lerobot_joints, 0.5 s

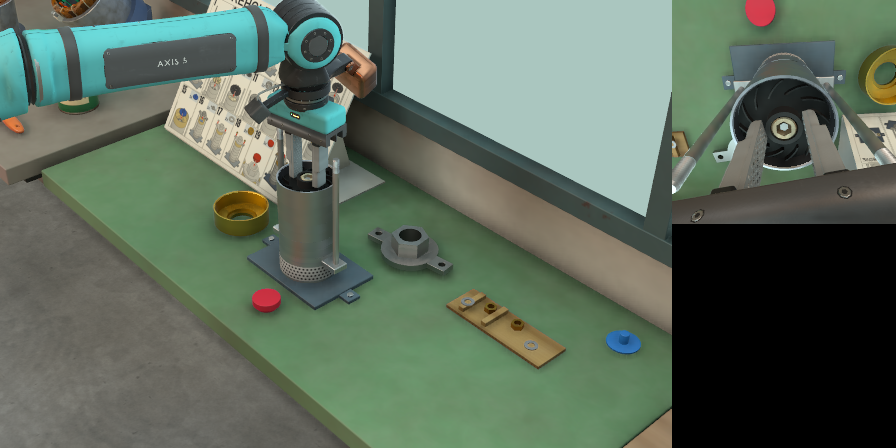R joints 13 19 74 0 87 -27, 828 -175 979, 0 0 -100, -24 97 0, 34. Camera 85 -1229 1779, 50 66 -57, 80 -60 0
{"j1.pos": 12.9, "j2.pos": 18.7, "j3.pos": 74.1, "j4.pos": 0.1, "j5.pos": 87.1, "j6.pos": -27.0, "grip.pos": 31}

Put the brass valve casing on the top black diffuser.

{"j1.pos": 12.8, "j2.pos": 18.2, "j3.pos": 72.3, "j4.pos": 0.2, "j5.pos": 89.4, "j6.pos": -26.8, "grip.pos": 35}
